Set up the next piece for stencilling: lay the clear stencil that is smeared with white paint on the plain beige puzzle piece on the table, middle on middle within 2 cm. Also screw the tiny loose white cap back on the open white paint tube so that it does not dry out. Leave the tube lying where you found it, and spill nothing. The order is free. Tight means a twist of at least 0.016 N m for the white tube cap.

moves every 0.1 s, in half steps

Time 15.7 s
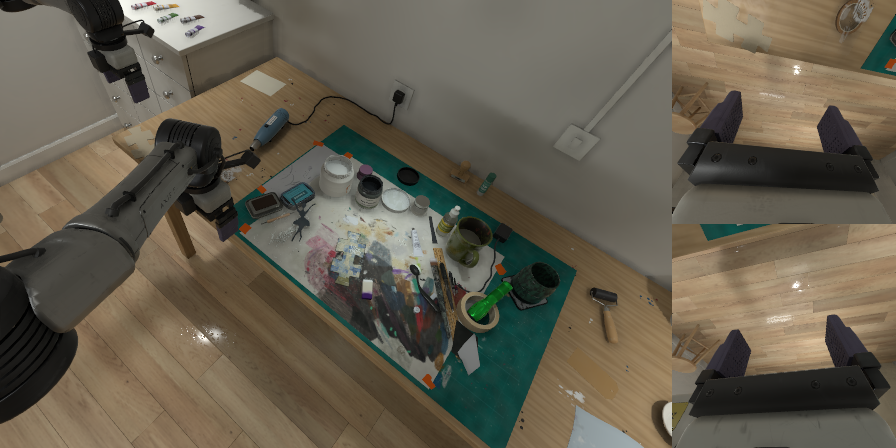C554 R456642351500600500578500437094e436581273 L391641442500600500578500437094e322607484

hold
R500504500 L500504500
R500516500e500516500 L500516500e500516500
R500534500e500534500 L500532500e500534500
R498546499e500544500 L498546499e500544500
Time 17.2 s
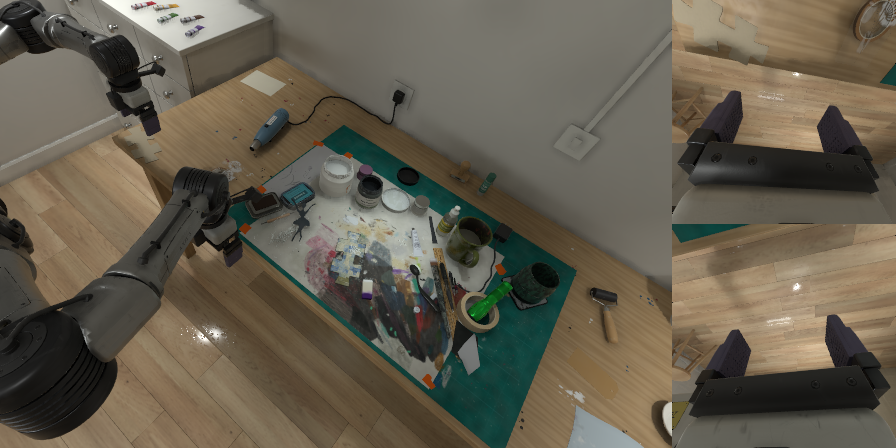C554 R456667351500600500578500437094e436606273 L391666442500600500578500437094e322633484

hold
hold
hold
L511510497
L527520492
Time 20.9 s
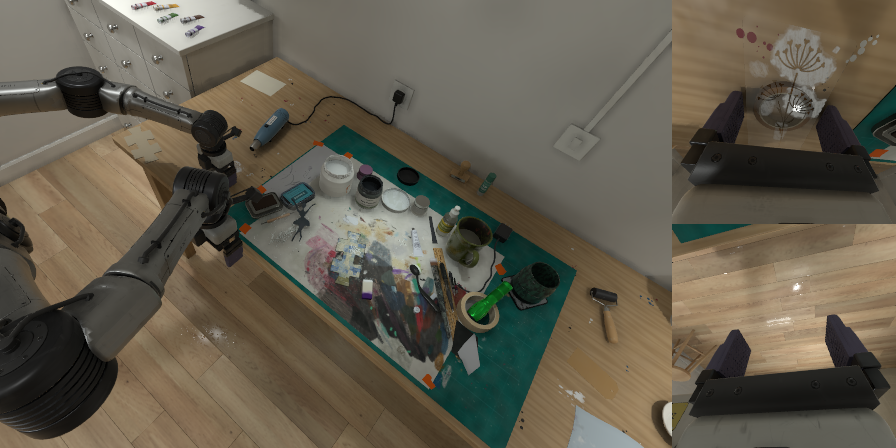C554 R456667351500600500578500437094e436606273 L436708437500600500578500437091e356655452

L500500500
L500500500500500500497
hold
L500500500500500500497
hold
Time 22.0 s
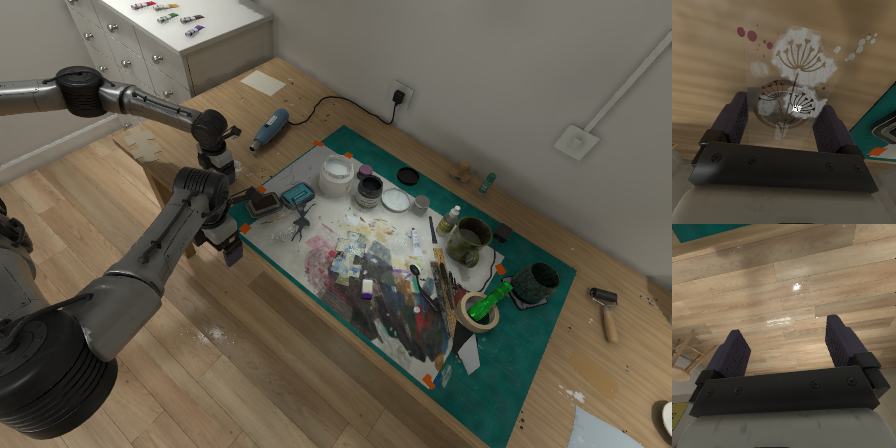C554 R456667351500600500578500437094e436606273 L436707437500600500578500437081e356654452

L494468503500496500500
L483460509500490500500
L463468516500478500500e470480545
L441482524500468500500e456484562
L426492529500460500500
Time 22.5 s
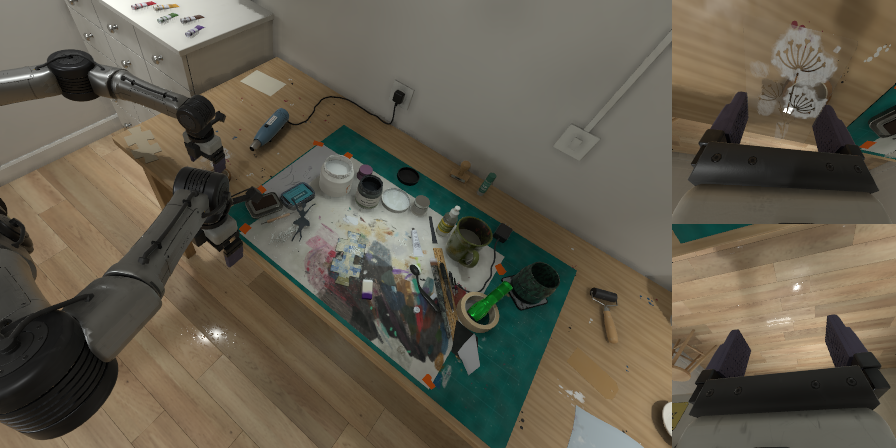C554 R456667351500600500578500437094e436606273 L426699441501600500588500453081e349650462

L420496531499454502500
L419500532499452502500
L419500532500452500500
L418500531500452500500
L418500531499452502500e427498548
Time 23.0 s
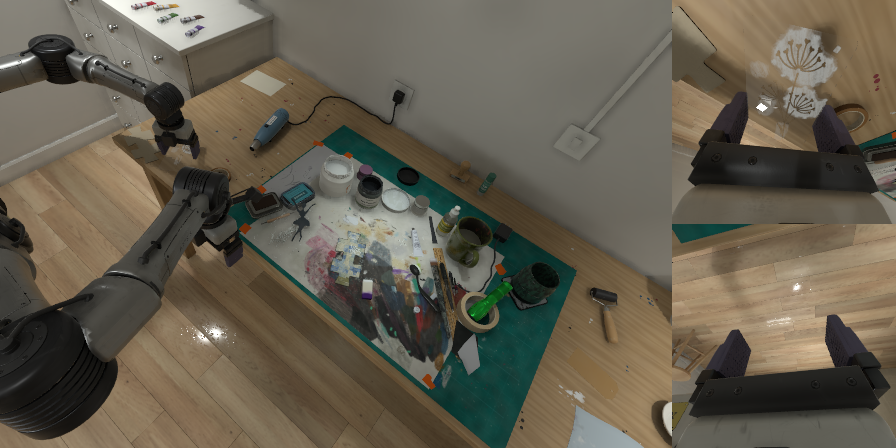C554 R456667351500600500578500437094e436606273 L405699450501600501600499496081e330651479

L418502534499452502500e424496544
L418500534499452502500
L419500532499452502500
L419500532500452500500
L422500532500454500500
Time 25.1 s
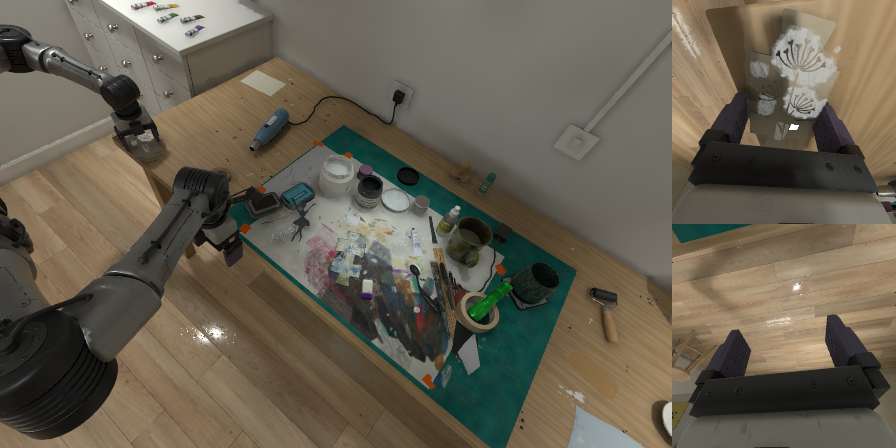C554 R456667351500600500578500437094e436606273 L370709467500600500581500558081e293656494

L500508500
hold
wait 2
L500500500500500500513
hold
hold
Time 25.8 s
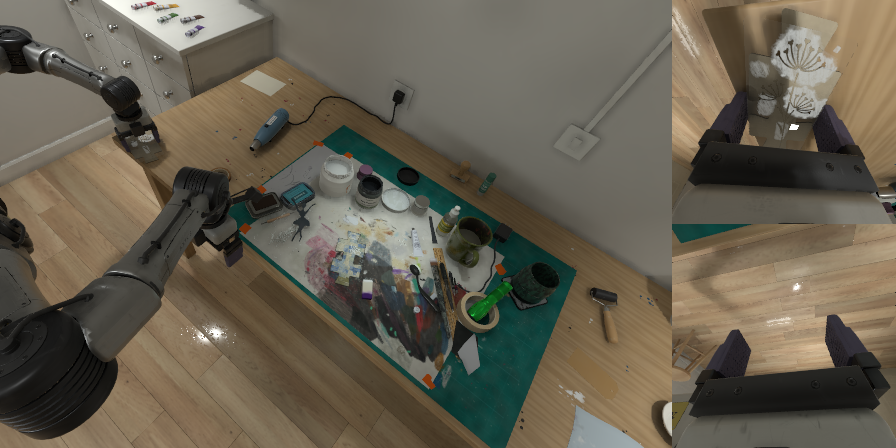C554 R456667351500600500578500437094e436606273 L370710467500600500581500558085e293656493

hold
hold
hold
R502508505500498500460 L500492500
R502520513500492500460 L500480500
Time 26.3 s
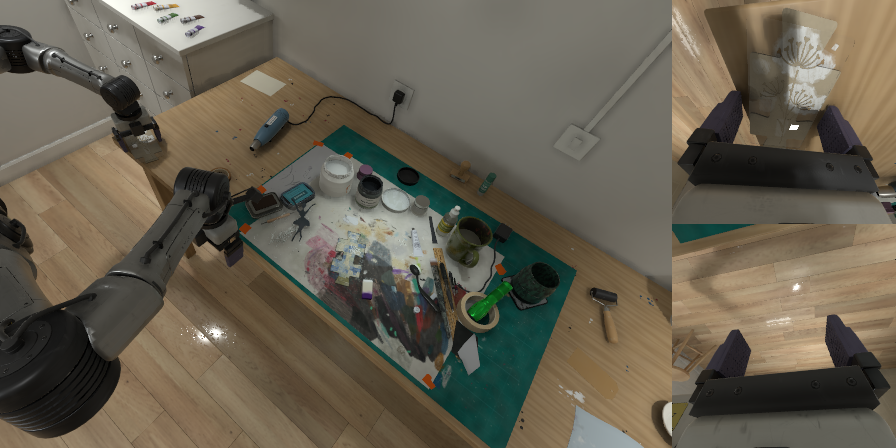C554 R456668351500600500579500438094e436606273 L370709467500600500582500558094e293656493

R503522515500492500460e523532508 L500478500
Re523556497 L502488501
R499502502500500500460e520574489
R498500499500500500460e518578492
R500500500500500500464e516574495
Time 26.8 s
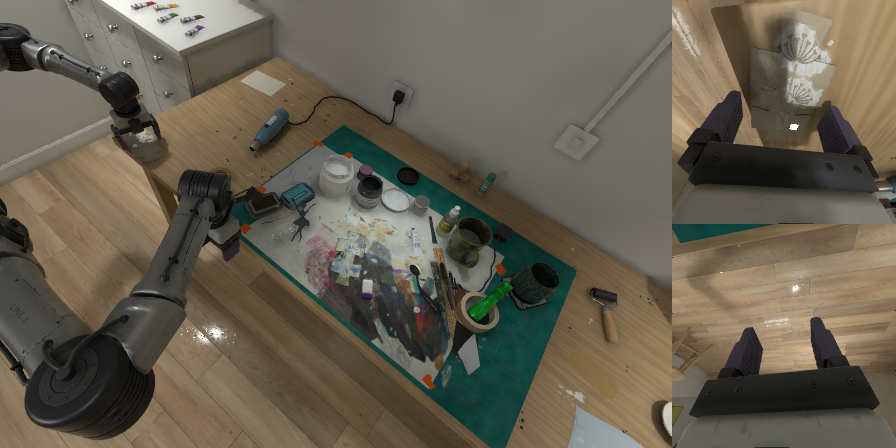C554 R457670353500600500580500440056e442622273 L370706467500600500581500558094e293655494

Re514570499
Re511556504
Re509542505
Re506532501
hold
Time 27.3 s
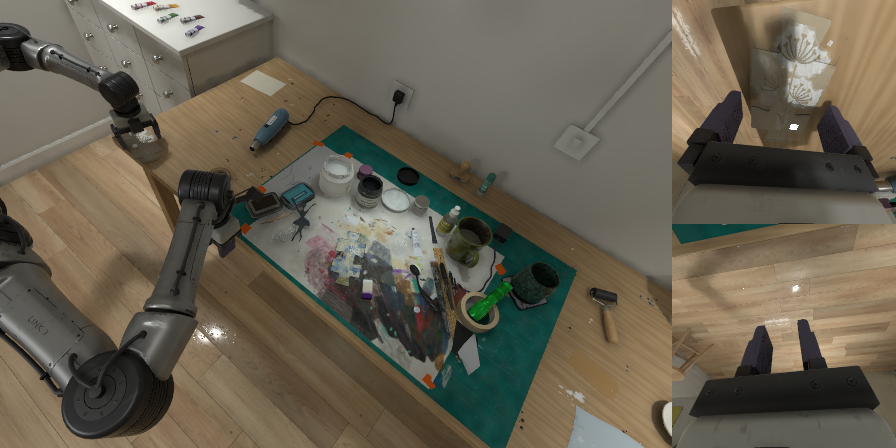C554 R457670353500600500580500440034e444635273 L370706467500600500581500558094e293654494

Re505514503
hold
hold
Re503506502
R500500500
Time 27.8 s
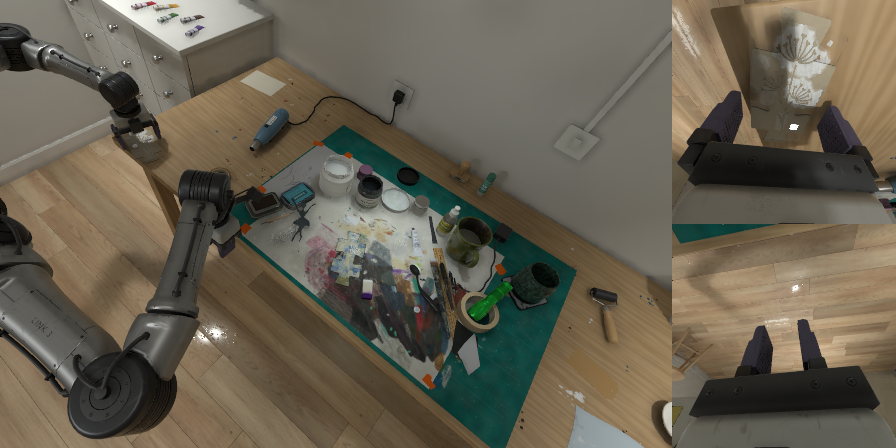C554 R457671353500600500580500440034e445637273 L370706467500600500581500558094e293655494

hold
hold
Re502504501
hold
hold
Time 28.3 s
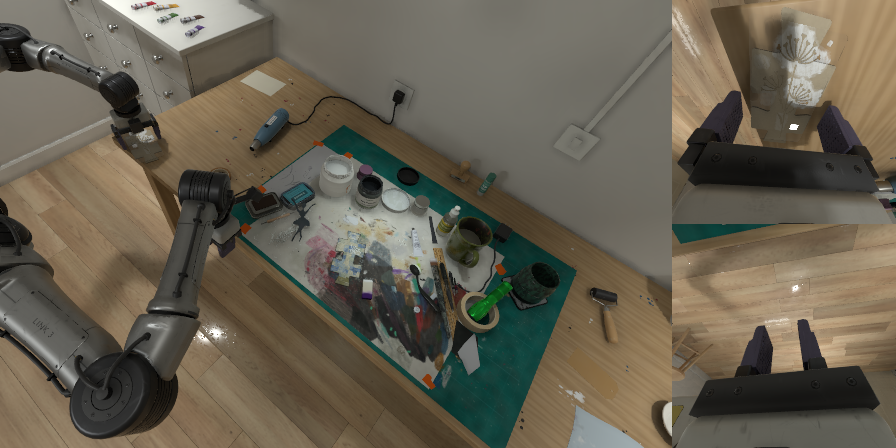C554 R457670353500600500580500440034e445638273 L370706467500600500581500558094e293655494

Re503500499
Re503500499
Re503502499
Re503502499
Re503502499
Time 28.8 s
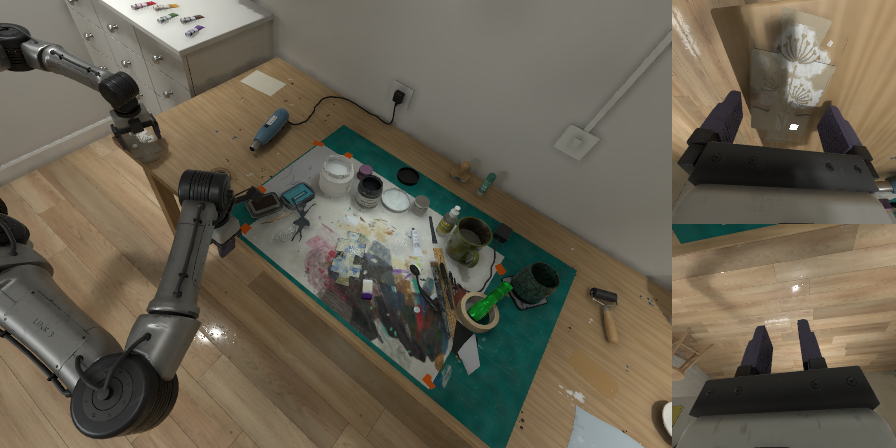C554 R457670353500600500580500440034e445639273 L370706467500600500581500558094e293655494

Re503500499
Re503500499
Re503502499 L500500500500500500497
R501522514500492500500 L497480505
R503552539500480500500e522526531 L493446512500502500500
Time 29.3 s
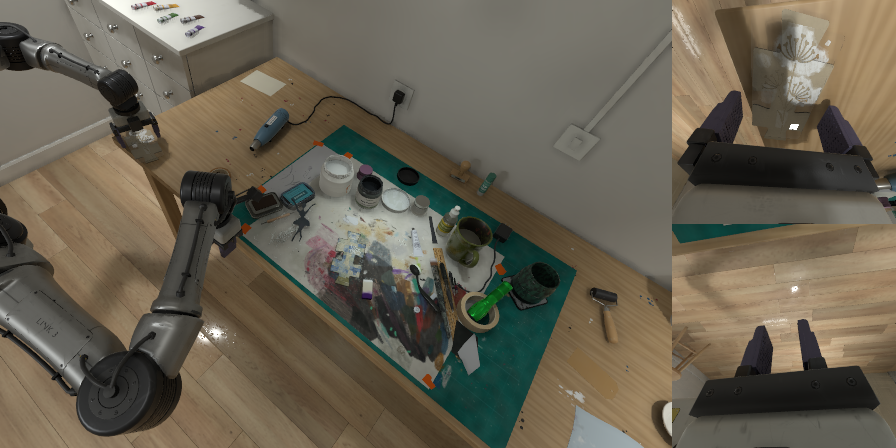C554 R457674355500600500583500444034e446640274 L370703467500600500582500558093e293654494

R498562561500472500500 L488426530500506500500
R488552574500468500500 L480422551500510500497
R475530580500468500500e538536579 L472426565499512502500
R461506586501468498500e539484582 L469424570499512502497
R453490595501466498500e541444594 L472432565500512500500
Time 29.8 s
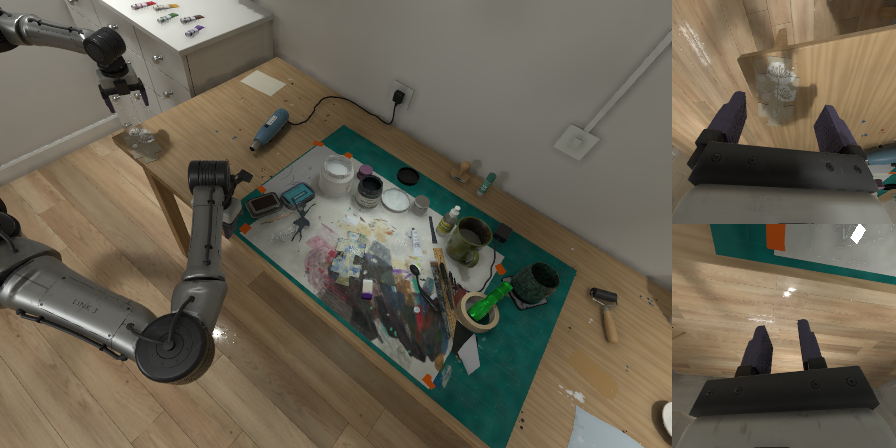C554 R453683372500600500594500465034e455649291 L364684481499600500586501550085e284643496

R446486607500464500500 L478442554500510500497
R444488615500462500500 L485464538500506500500
R448490604500466500500 L493482521500504500497
R451492590500468500500 L494494506
R452490588500468500500 L499500497500500500497
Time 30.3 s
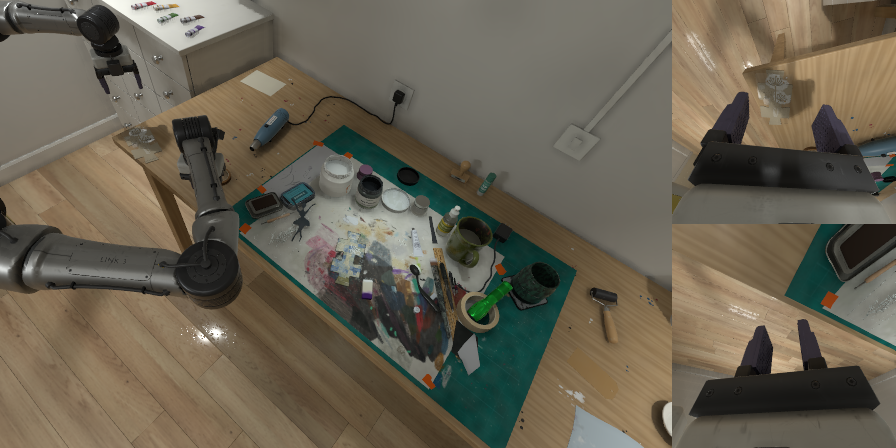C554 R438680402500600499600500500034e462644322 L361676489500600499589501545076e280639496

R452490592502468501500
R453490595502468501500 L501500503502500501497
R451490594501468498500
R452490592501468498500 L498500499500500500497
R453492591500468500500e473430593 Le497500501
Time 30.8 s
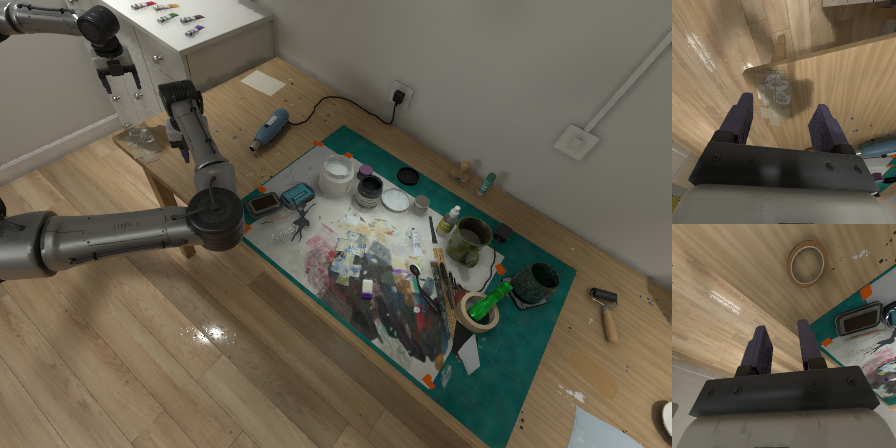C554 R425677428500600499595500530034e460644352 L361676489499600500589501545070e280639496

R454492589500470500500e468430588 L501500498501500498497
R466488573503476499500e470472573
R474496550502484501500e478498552 L500500500500500500497
R485498526502490501500e487498527
R495500509e495500509 L500502500498500499497
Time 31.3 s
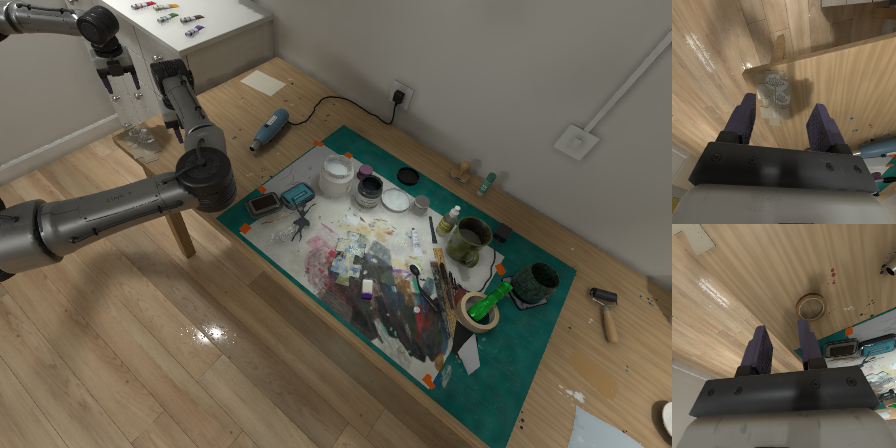C554 R418676442500600500589500546034e453635368 L361676489500600500589500545061e280639496

R500500500500500500500
L500498500500500500497
R500500500
L500500500500500500497
B500499500
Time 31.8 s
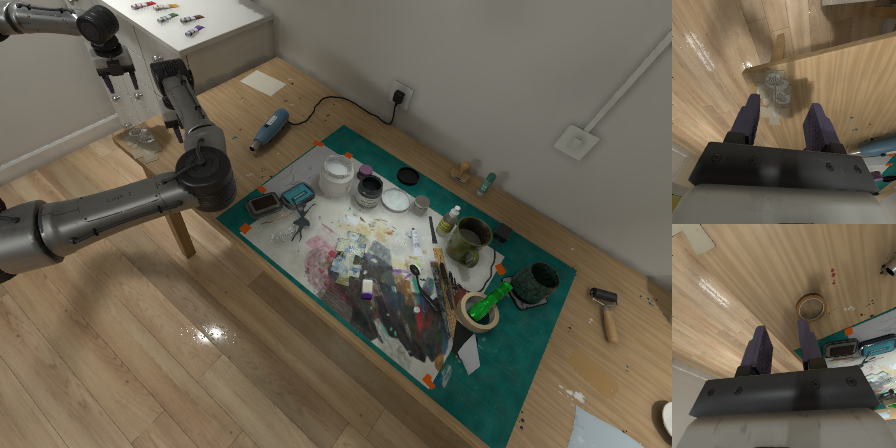C554 R418676442500600500589500546034e453634369 L361675489500600500589500545055e280639496

L500500500500500500497 B500495499
B500490497
L504500498500500500497 B500484495
B500478493
L502502497500500500497 B500473492
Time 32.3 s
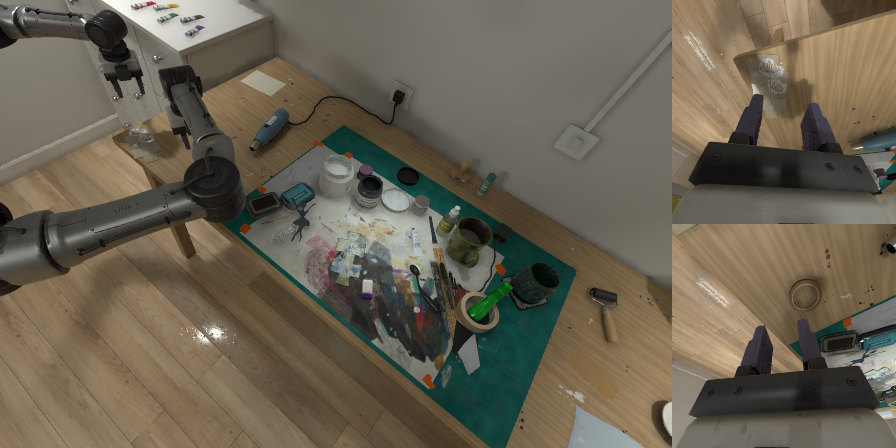C554 R426676436500600500590500544034e458634363 L369675484500600500590500544046e287639492

L501502498 B500468491
L500500500500500500497 B501463489
L503500499 B501458488
B501453487
B503448485
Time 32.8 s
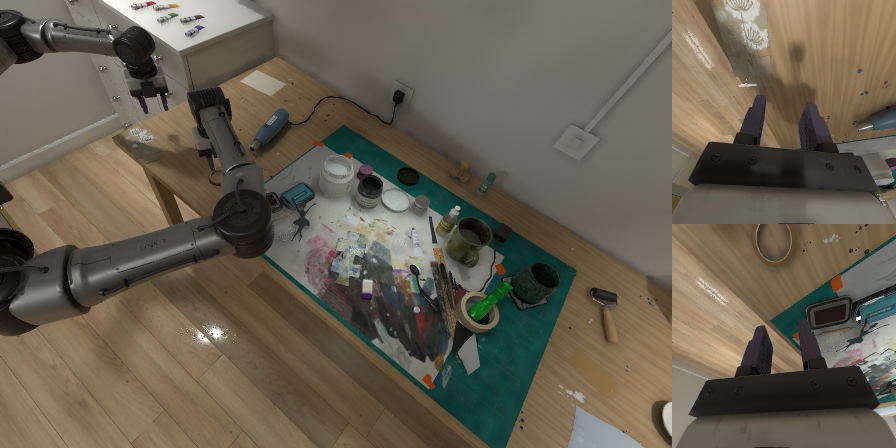C554 R446676417500600500591500540034e475634343 L392676467500600500592500540043e309639480

B504445484
B503442483
B504438482
B506435481
B508432480
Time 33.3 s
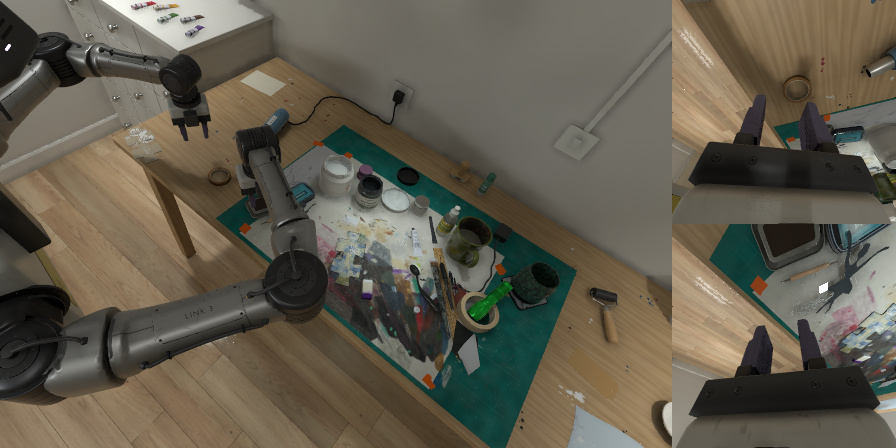C554 R478676388500600500594500534034e500634314 L427676442500600500594500533043e344639461

B509430480
B509429480
B511428479
B512428479
B513427479
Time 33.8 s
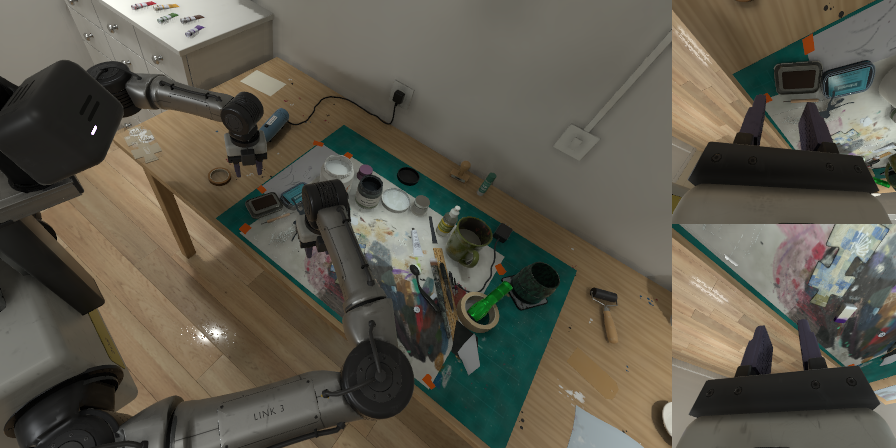C554 R514676354500600500596500527034e530634278 L468676412500600500597500526043e385639437

B515428479
B516429479
B516430479
B517432480
L498500499 B518434480
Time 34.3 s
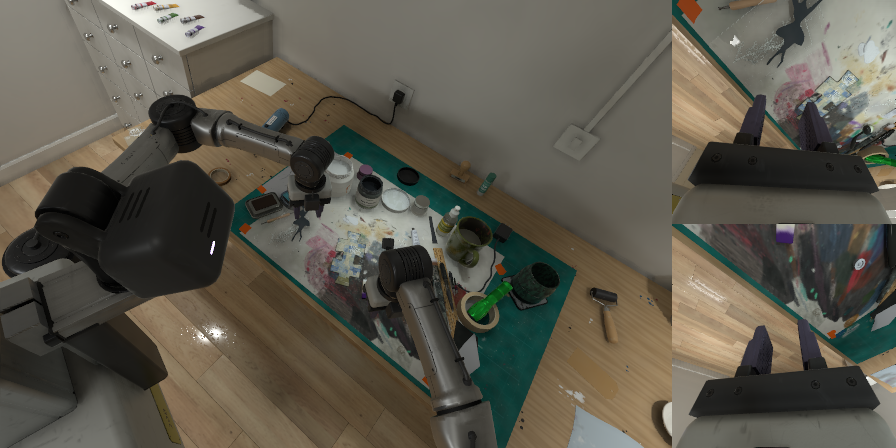C554 R549676320500600500598500519034e559634243 L507676381500600500598500518043e428639413

B518437481
B518440482
B518444483
B517448484
B516452485
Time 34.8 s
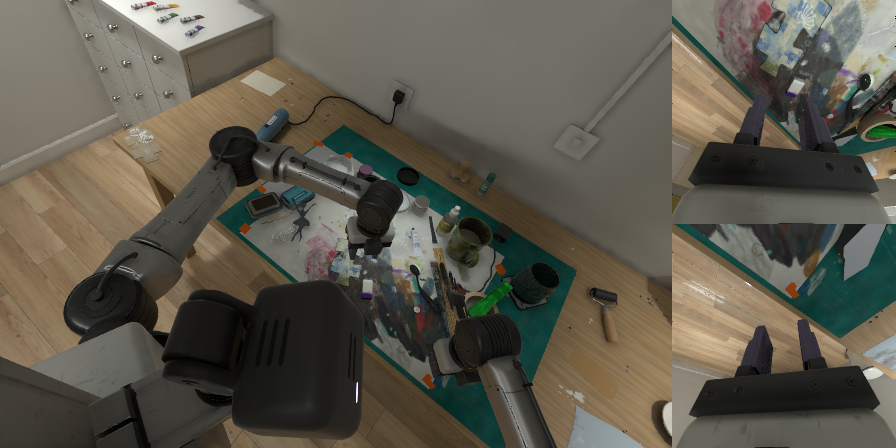C554 R577676291500600500599500512034e583634212 L540675355500600500599500512043e463639391

B516456486
B515460488
B514464489
B512469490
B510475492
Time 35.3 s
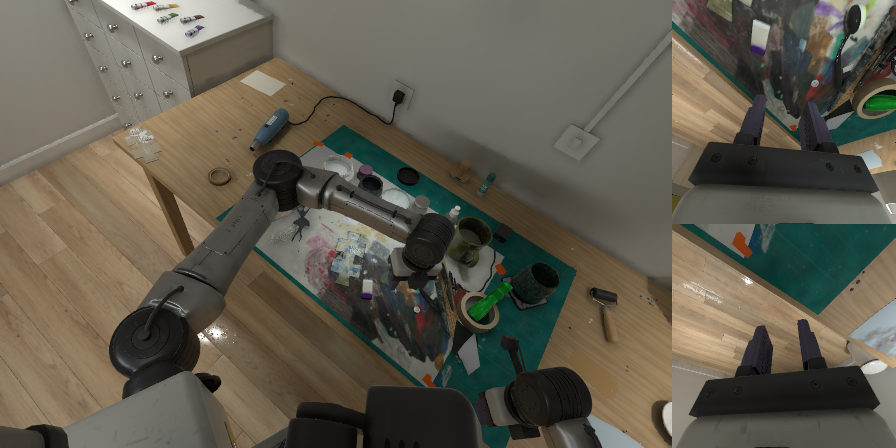C554 R596676272500600500600500508034e598634192 L561675337500600500600500507043e487639376

B509480494
B507485495
B504490497
B501495499
hold
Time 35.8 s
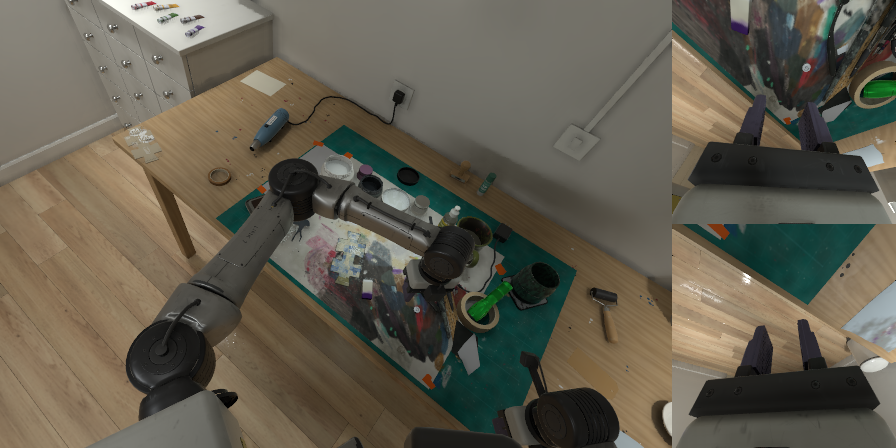C554 R601676266500600500600500507034e604634185 L567676332500600500600500506043e495639371

hold
hold
hold
hold
hold
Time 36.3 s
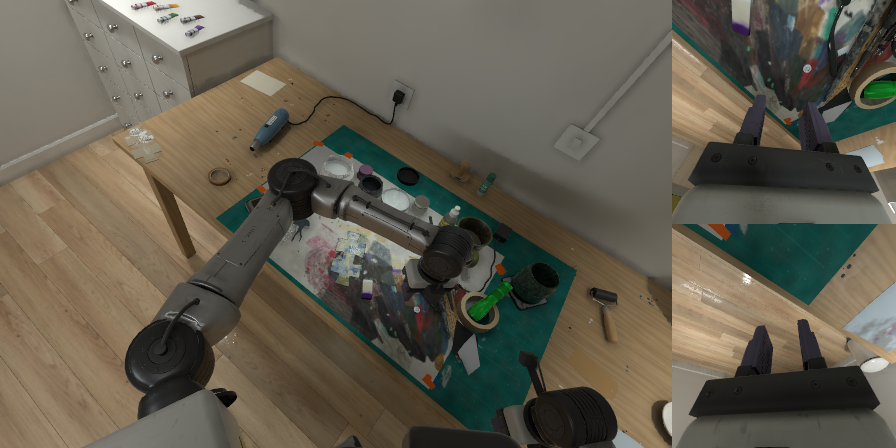C554 R601676267500600500600500507034e604634185 L567676332500600500600500506043e495639371

hold
hold
hold
R495504513 L505506512
R489510531 L513512530
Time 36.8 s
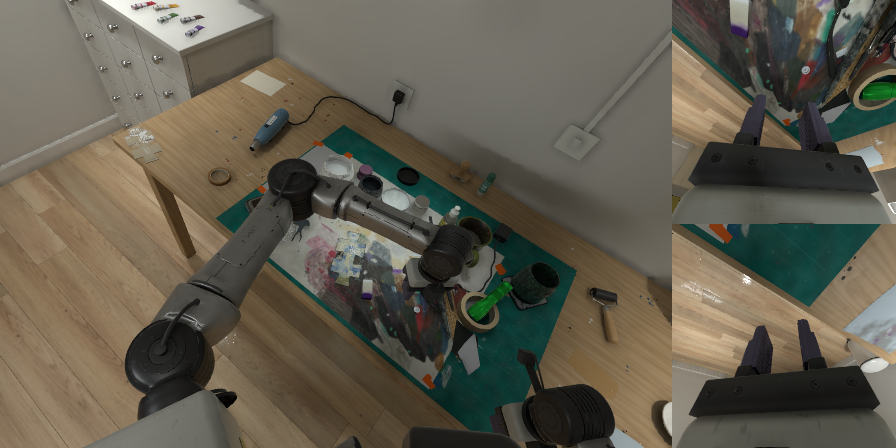C554 R600676269500600500600500507034e604635186 L568676334500600500600500506043e495639371

R480518555 L521520556
R473524576 L526528575
R467528587 L531534587
R466530591 L534536590500498500500
R467530590e474510591 L535536589
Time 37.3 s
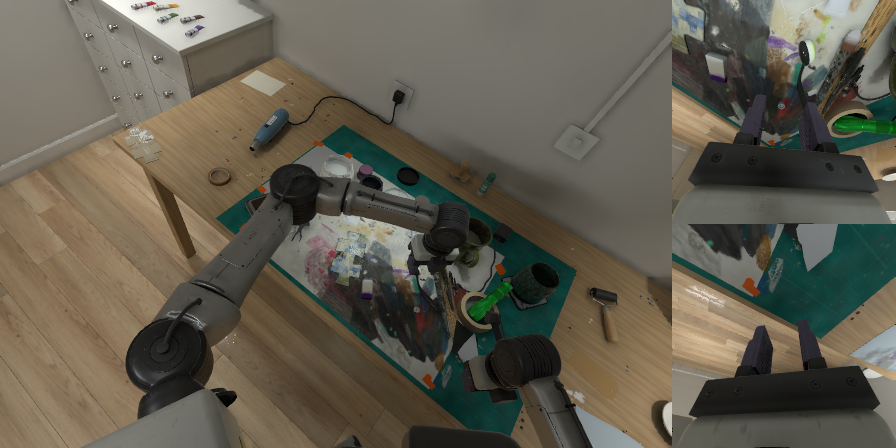C554 R593683290500600499600500507034e601638206 L576685355499600499600501507043e496643371

R467530590e468508588 L535536589
R467528590 L536536587
R466530591 L534536586
R466528591501498498500 L529530574
R467530590 L523522557
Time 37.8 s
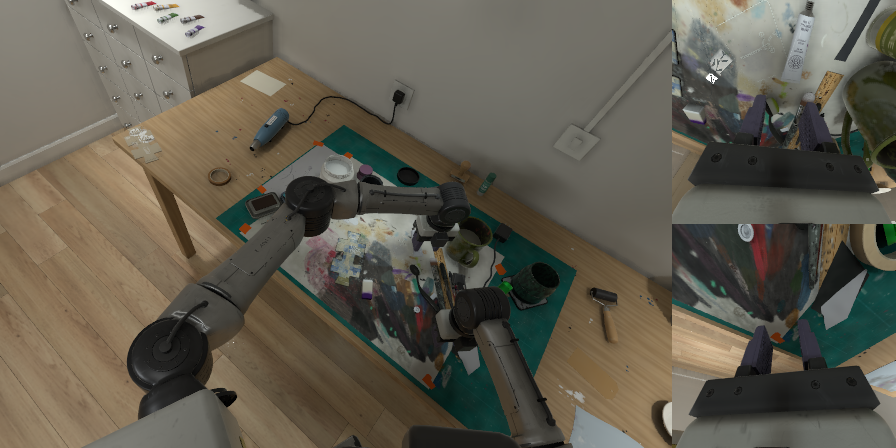C554 R584691315500600499600500508034e590643231 L585693377499600499600501507043e503647366

R468528588 L514512531
R471526580 L506506513
R477520561 L502502504501498498500
R486512540
R495506520
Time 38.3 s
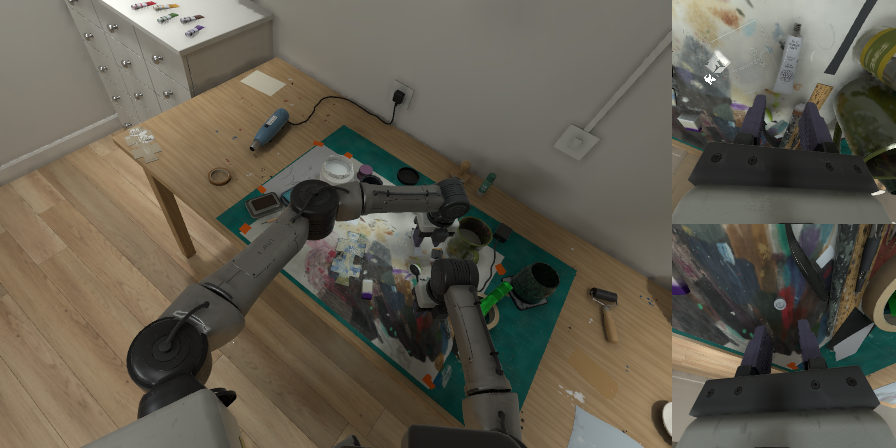C554 R578697332500600499600500508034e574647250 L586695380500600499600500508043e506648365

hold
hold
hold
hold
R500508504502500501497e497500505 L498508508502500501497
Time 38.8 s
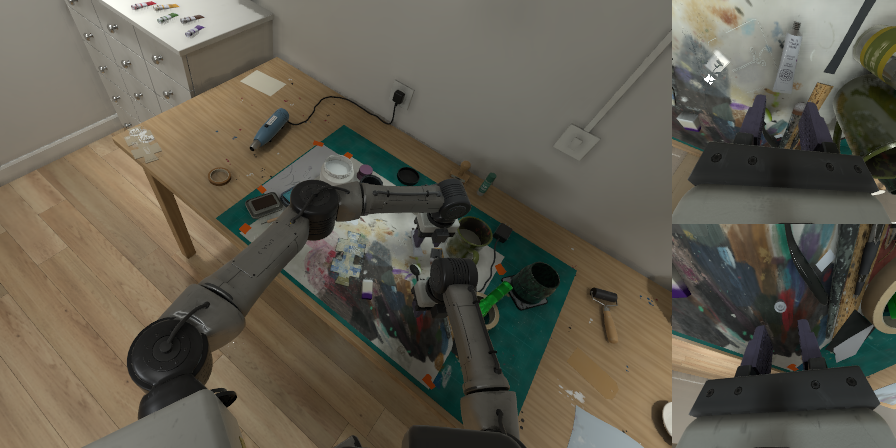C554 R578697332500600500600500508034e574647250 L586695380500600500600500508043e506648365

R500520509502500501496e491506508 L497516517502500501496
R497534514e480516519 L498528529
R496542516500500500497 L496538539
R495538513 L493542540501500498497
R499530506 L496538532
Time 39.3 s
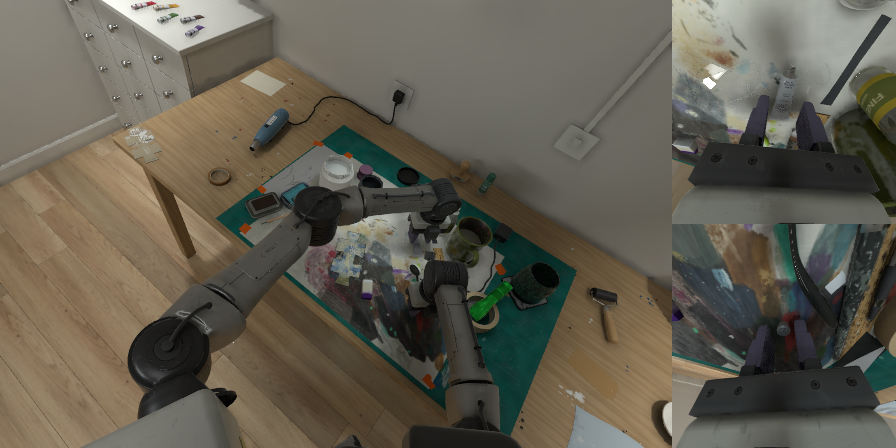C554 R577706335500600500600500508027e569651254 L585704389500600500600500508036e508651363

R501520503 L498534520
R503514499 L501526507
L501518503
L499512502
hold
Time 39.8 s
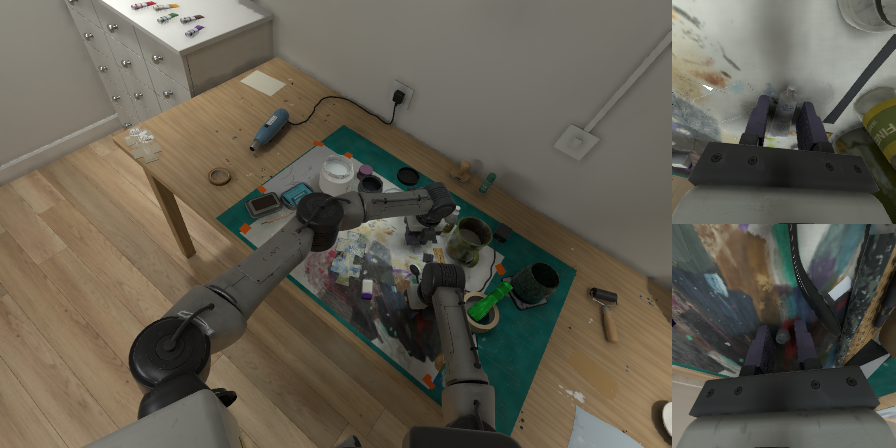C554 R578709335500600500600500508027e568653255 L585709391500600501600500508036e509654362

hold
L502500501
R500500500500500500497 L502500501500500500497
R500500500500500500496
hold
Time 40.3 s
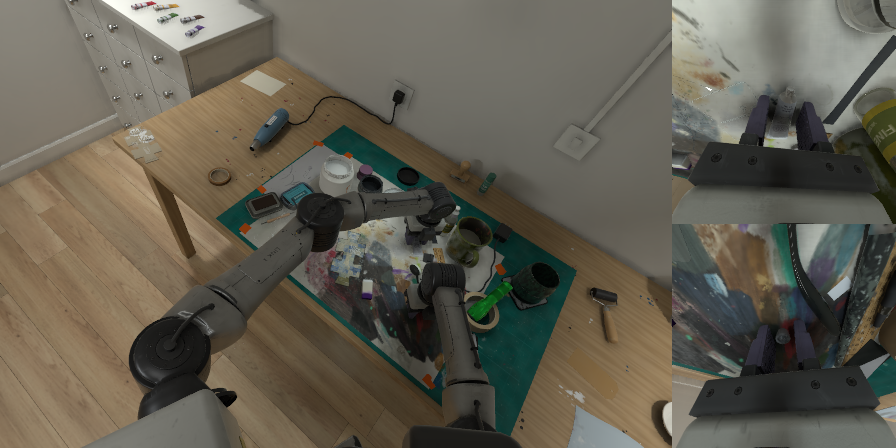C554 R578709335500600500600500508023e568653255 L585709391500600501600500508033e509654362

L500500500500500500496
R500500500500500500497 L500500500500500500497
hold
R500500500500500500497 L500500500500500500497
hold
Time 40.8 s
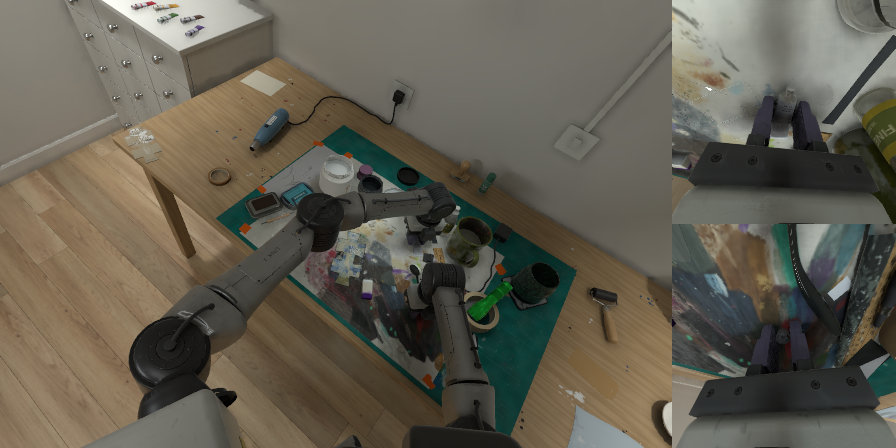C554 R578709335500600500600500508017e568653255 L585709391500600501600500508027e509654362

R500500500500500500497 L500500500500500500497
hold
R500500500500500500497 L500500500500500500497
hold
hold
R500500500500500500496
R500500500500500500508
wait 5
R500488500 L498488499
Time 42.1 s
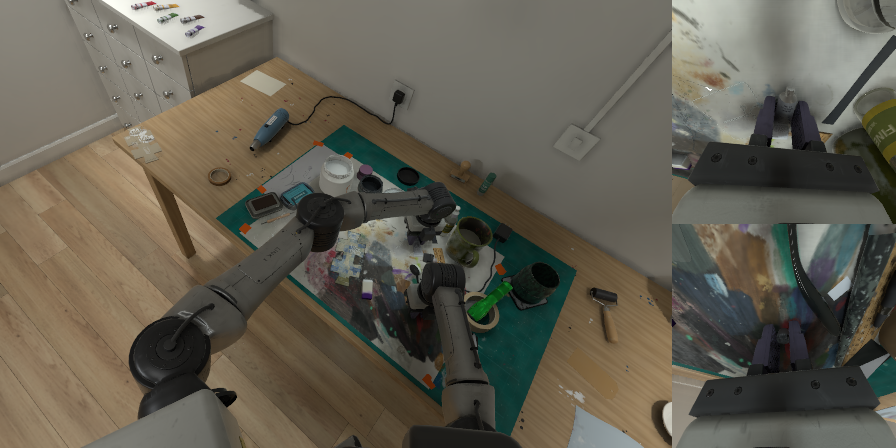C554 R578709335500600500600500508015e568653255 L585709391500600501600500508023e509654362

R498474499500498500500 L498476499e496478507
R500456500500496500500 L502456501e499470506
R501446498501490503500 L503444499
R504446493503478506500 L499442490501508498500
R503456486506464510500 L496450482503518495500
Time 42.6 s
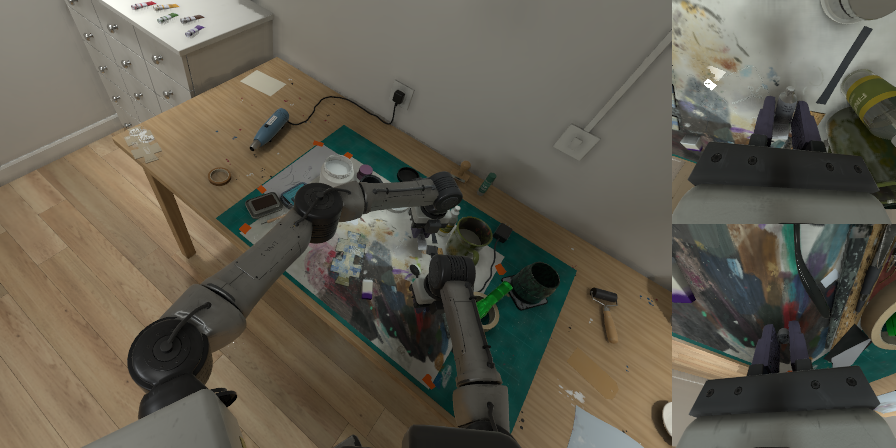C554 R578697335498600502599502517015e571647253 L585698390501600501600499506023e507648364

R503464483506454513500e528486475 L494464467506530490500
R504470481508448514500e527490476 L492476454508542486500
R505470482510446515500e525490475 L491482447509548484500
R506470481513446514500 L490484444510550483500
R506470481516446512500 L490486444510552483500
